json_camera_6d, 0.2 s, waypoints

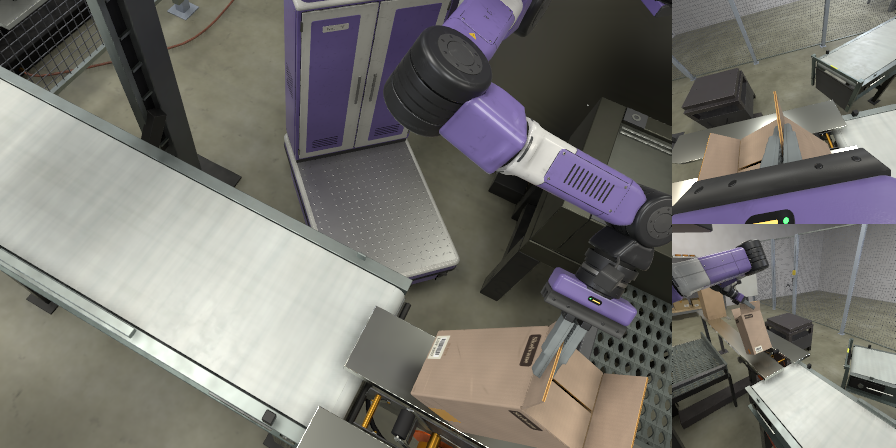R 310 216 750, -41 88 25, -88 -45 16, 3. Camera 1158, 8 -46 -88
{"arm": {"position": [0.310, 0.216, 0.750], "rotation": [-0.256, 0.149, -0.955, -0.876, -0.454, 0.164], "gripper": 0.003}}

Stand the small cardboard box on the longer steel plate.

{"arm": {"position": [0.277, 0.211, 0.784], "rotation": [-0.261, 0.145, -0.954, -0.869, -0.465, 0.167], "gripper": 0.000}}
